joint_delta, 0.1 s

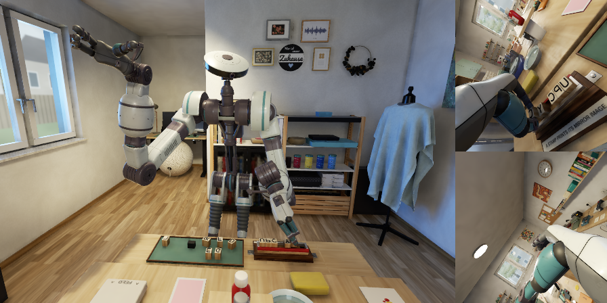R joints 65 16 -1 127 13 -75 101, 705 -222 710, 75 64 16, 63 -77 12, 119, tips 21 -14 152, 30 130 154, 6 130 155. L joints 18 16 -4 127 -18 -95 2, 564 354 58, -3 47 -88, -98 -17 -5, 11, tips 21 -36 153, 23 -78 155, 9 -55 79. Torso joints 538. Base. Camera 1339 273 546, -95 -20 -22, -21 98 1

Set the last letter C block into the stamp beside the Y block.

Rt500500500i500500500m500500500 L493498498494497512506489t502486496i502514496m500500500 B500500500
